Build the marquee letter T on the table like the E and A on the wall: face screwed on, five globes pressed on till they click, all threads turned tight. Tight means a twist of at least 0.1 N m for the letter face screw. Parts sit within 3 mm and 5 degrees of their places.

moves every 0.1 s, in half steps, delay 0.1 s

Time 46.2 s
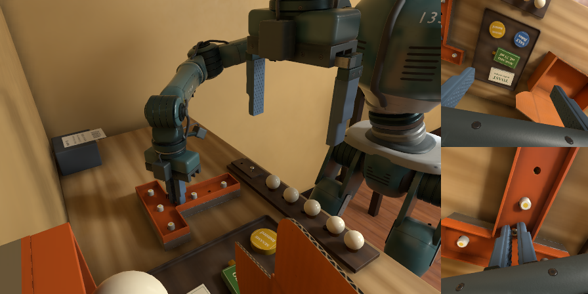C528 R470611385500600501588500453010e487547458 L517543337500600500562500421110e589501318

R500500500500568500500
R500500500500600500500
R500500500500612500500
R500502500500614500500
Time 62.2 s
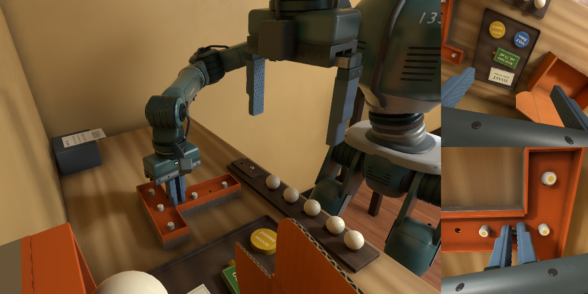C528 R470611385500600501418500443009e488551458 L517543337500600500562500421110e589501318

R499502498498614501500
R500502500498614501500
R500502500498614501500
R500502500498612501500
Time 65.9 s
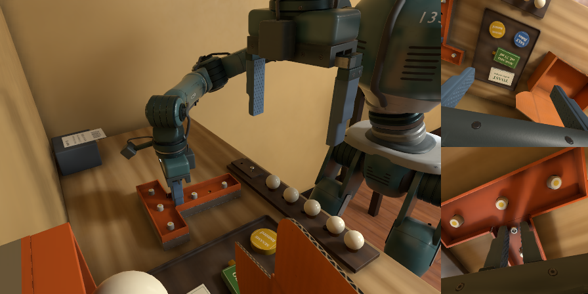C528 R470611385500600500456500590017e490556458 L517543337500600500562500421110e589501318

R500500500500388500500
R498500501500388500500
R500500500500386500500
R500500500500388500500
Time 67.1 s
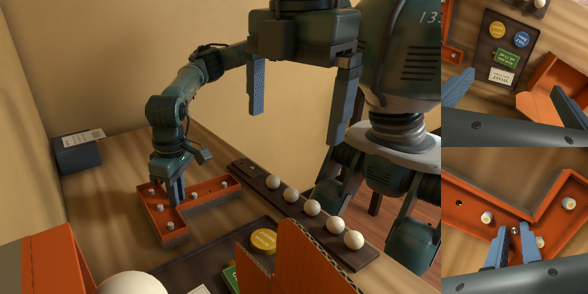C528 R470611385500600499476499403017e488550458 L517543337500600500562500421110e589501318

R500498500500388500500
R500500500500388500500
R500500500500386500500
R500500500500394500500
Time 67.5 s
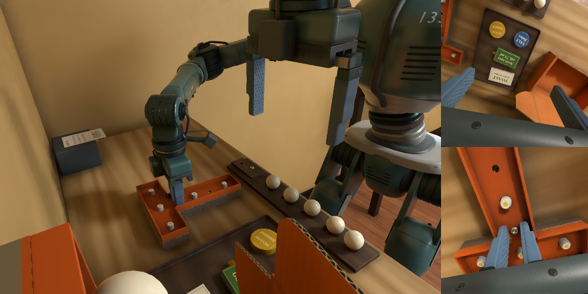C528 R470611385500600499545499411017e487548458 L517543337500600500562500421110e589501318

R500500500501432502500
hold
R500500500500496500500
R500500500
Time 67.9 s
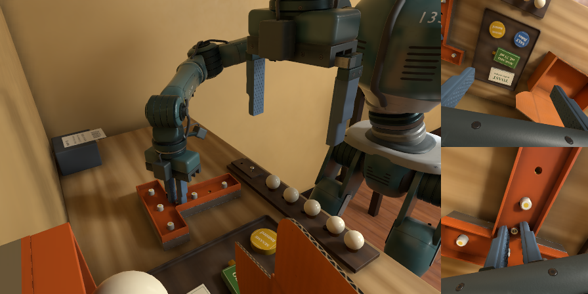C528 R470611385500600500588500453017e487547458 L517543337500600500562500421110e589501318

R500500500500500500483
hold
hold
hold
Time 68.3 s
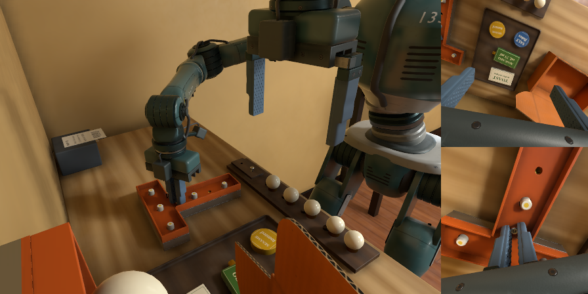C528 R470611385500600500588500453010e487547458 L517543337500600500562500421110e589501318

R500500500500508500500
R500500500500546500500
R500502500500586500500
R500502500500608500500
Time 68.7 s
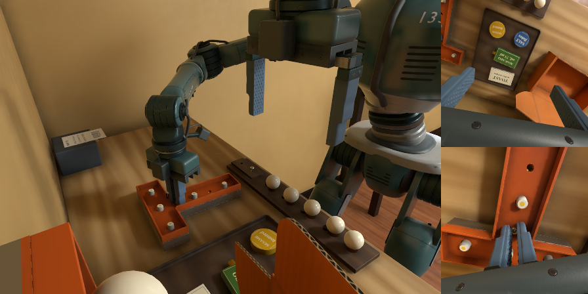C528 R470611385500600500576500435010e487547458 L517543337500600500562500421110e589501318

R500502500500614500500
R500502500500614500500
R500502500500614500500
R500502500500612500500
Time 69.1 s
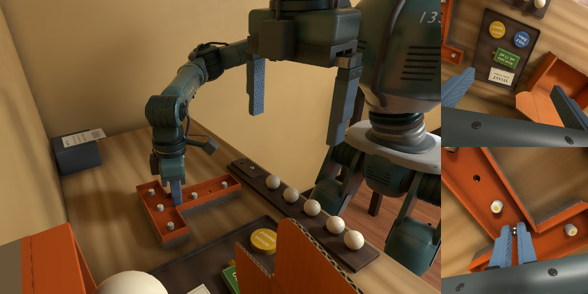C528 R470611385500600500506500400010e487549458 L518543337500600500562500421110e589501318

R500502500500614500500
R500502500500614500500
R500502500500614500500
R500502500500614500500
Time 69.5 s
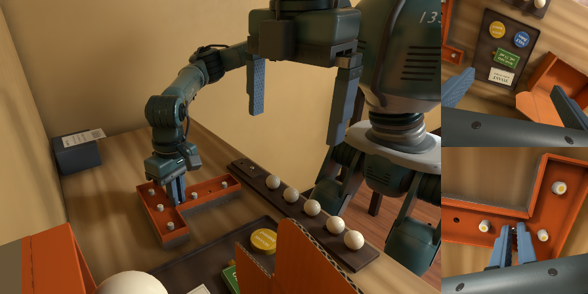C528 R470611385500600500431500428010e488551458 L518543337500600500562500421110e589501318

R500502500500612500500
R500502500500612500500
R500502500500614500500
R500502500500614500500
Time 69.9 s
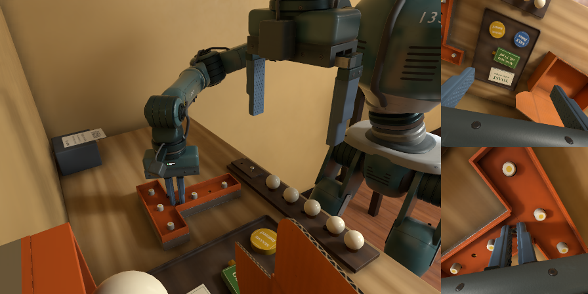C528 R470611385500600500400500501010e488552458 L518543337500600500562500421110e589501318

R500502500500612500500
R500502500500612500500
R500502500500612500500
R501502502500614500500
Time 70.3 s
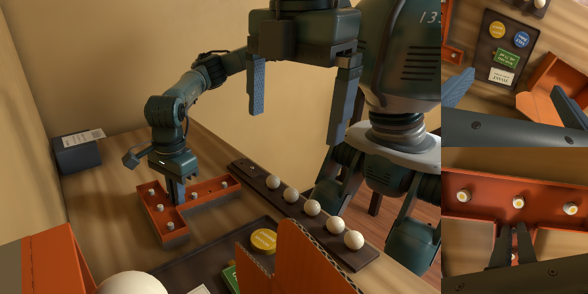C528 R470611385500600500432500573010e489555458 L518543337500600500562500421110e589501318

R500502500500612500500
R500502500500614500500
R500502500500614500500
R500502500500614500500
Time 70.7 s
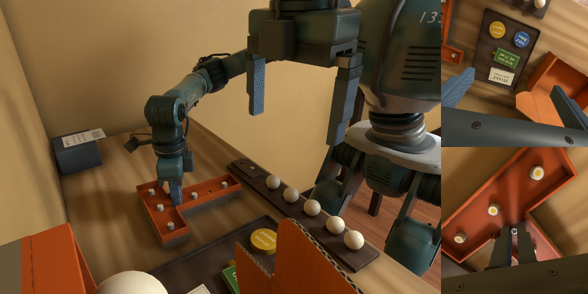C528 R470611385500600500506500600010e490557458 L518543337500600500562500421110e589501318

R500502500500612500500
R500502500500614500500e509522496
R500502500500614500500
R500502500500614500500
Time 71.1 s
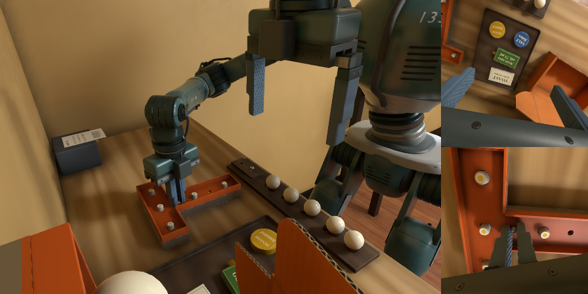C528 R470611385500600500577500563010e491560457 L517543337500600500562500421110e589501318

R500500500500604500500
R500500500500566500500
R500500500500526500500
hold
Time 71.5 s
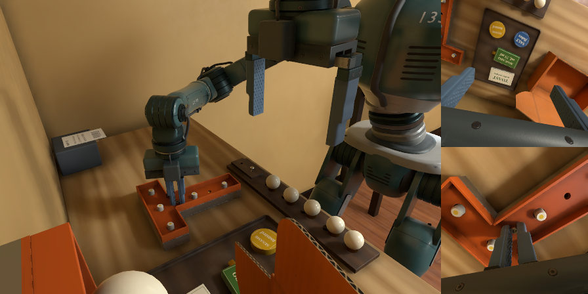C528 R470611385500600500600500509010e493563456 L517543337500600500562500421110e589501318

hold
R500500500500500500510
R500500500500500500508
hold
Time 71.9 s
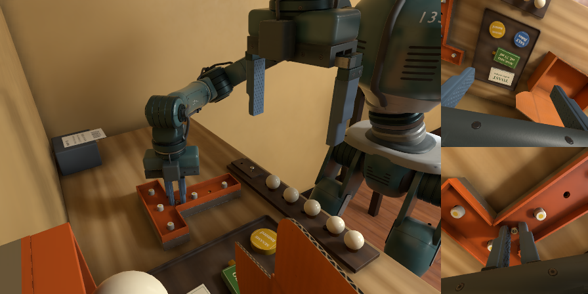C528 R470611385500600500600500508018e493564456 L517543337500600500562500421110e589501318

hold
R500500500500492500500
R500500500500456500500
R500500500500416500500
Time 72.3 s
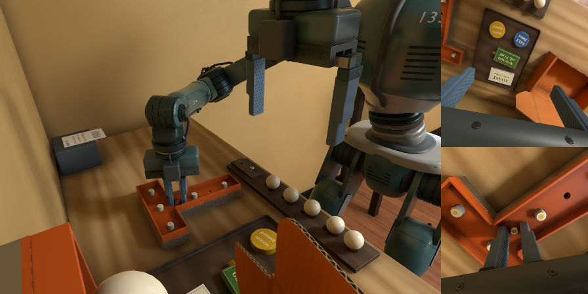C528 R470611385500600500599500513018e493564456 L517543337500600500562500421110e589501318

R500498500500394500500
R499498498500390500500
R499500498500388500500
R500500500500388500500
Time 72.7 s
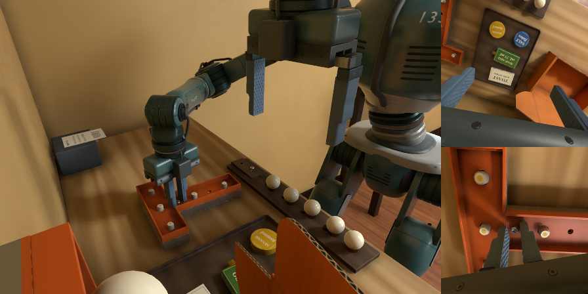C528 R470611385500600500571500571018e491561457 L517543337500600500562500421110e589501318

R500500500500388500500
R500500500500390500500
R500500500500390500500
R500500500500390500500
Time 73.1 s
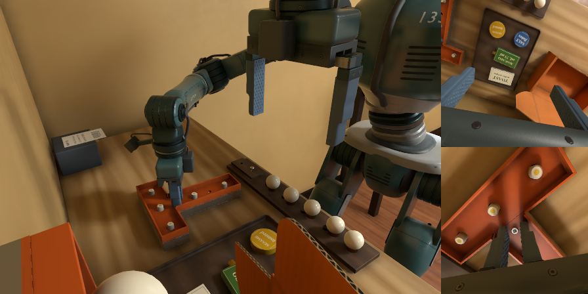C528 R470611385500600500489500599018e490558457 L517543337500600500562500421110e589501318

R500500500500390500500
R500498500500388500500
R500500500500390500500
R500500500500390500500
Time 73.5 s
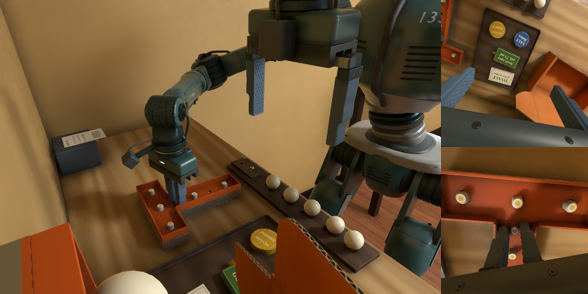C528 R470611385500600500421500561018e489555458 L517543337500600500562500421110e589501318

R500500500500390500500
R500500500499388498500
R500500500500390500500
R500500500500390500500
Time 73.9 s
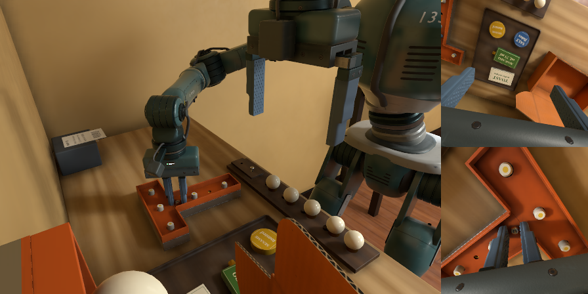C528 R470611385500600500401500486018e488553458 L517543337500600500562500421110e589501318

R502500499500388500500
R500500500500388500500
R500498500500390500500
R500500500500390500500
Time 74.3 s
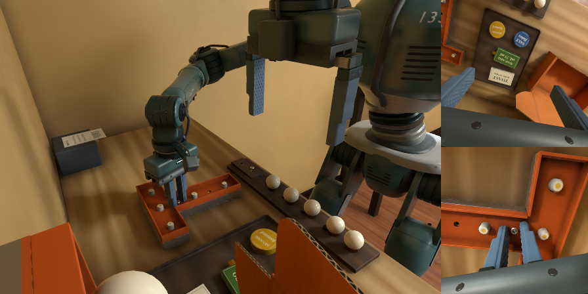C528 R470611385500600500441500419018e488551458 L517543337500600500562500421110e589501318

R500500500500390500500
R500500500500388500500
R500500500500388500500
R500500500500390500500
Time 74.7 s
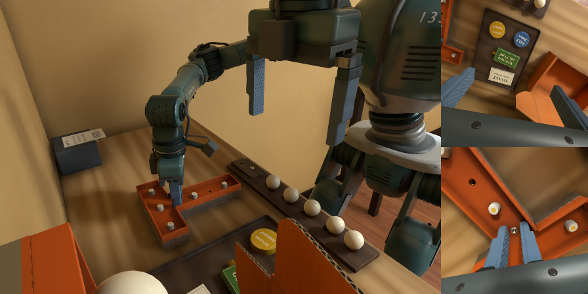C528 R470611385500600500517500402018e487549458 L517543337500600500562500421110e589501318

R500500500500390500500
R500500500500396500500
R500500500500434500500
R500500500500474500500
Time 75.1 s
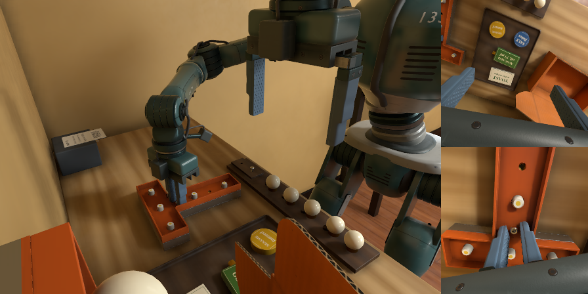C528 R470611385500600500580500439018e487547458 L517543337500600500562500421110e589501318

hold
hold
R500500500500500500483
hold
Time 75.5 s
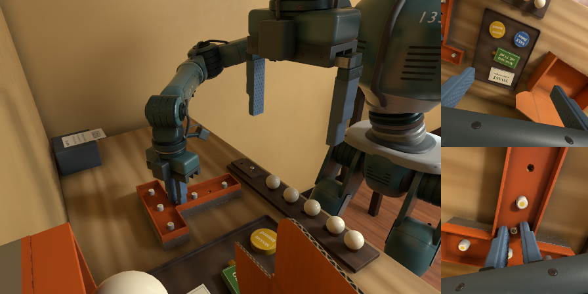C528 R470611385500600500582500443017e487547458 L517543337500600500562500421110e589501318

hold
hold
R500500500500508500500
R500502500500546500500
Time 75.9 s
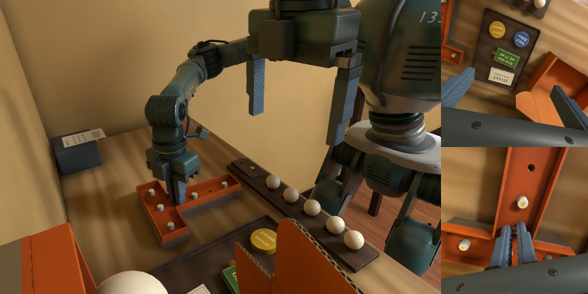C528 R470611385500600500582500443009e487547458 L517543337500600500562500421110e589501318

R500506500500586500500
R500508500500608500500
R500510500500612500500
R500512500500612500500
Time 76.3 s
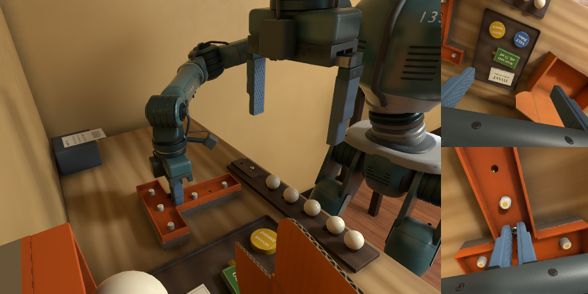C528 R470611385500600500535500406009e487548458 L518543337500600500562500421110e589501318

R500512500500612500500
R500512500499612498500
R500512500499614498500
R500512500500612500500
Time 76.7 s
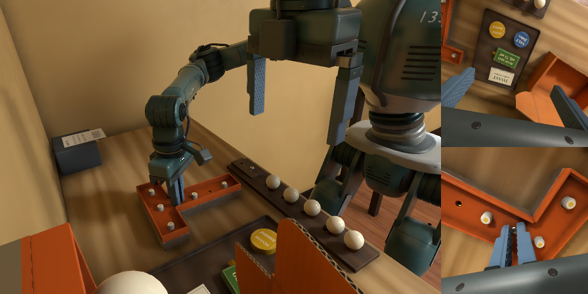C528 R470611385500600500456500410009e488550458 L518543337500600500562500421110e589501318

R500512500500614500500
R500512500500612500500
R500512500500614500500
R500512500500612500500
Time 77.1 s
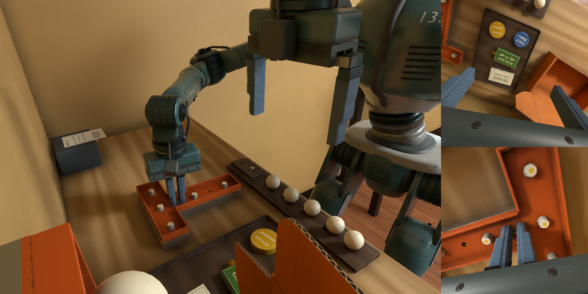C528 R470611385500600500405500470009e488552458 L518543337500600500562500421110e589501318

R500512500500612500500
R500512500500612500500
R500512500500614500500
R500512500500612500500
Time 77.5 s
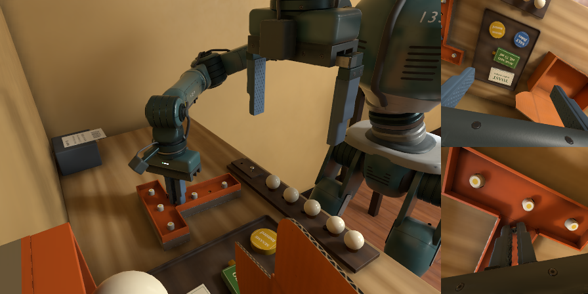C528 R470611385500600500412500548009e489554458 L518543337500600500562500421110e589501318

R500512500500614500500
R500512500500612500500
R500512500500614500500
R500512500501614497500
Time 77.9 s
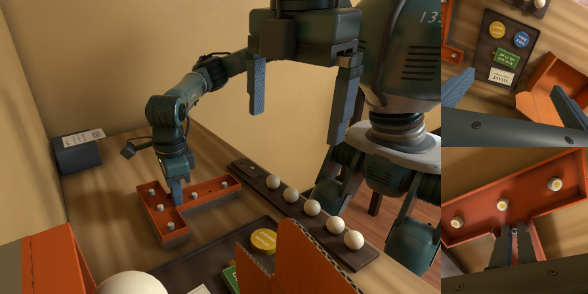C528 R470611385500600500475500597009e490556458 L518543337500600500562500421110e589501318

R503510501501606497500
R503506501502570499500
R502502499500528500500
hold
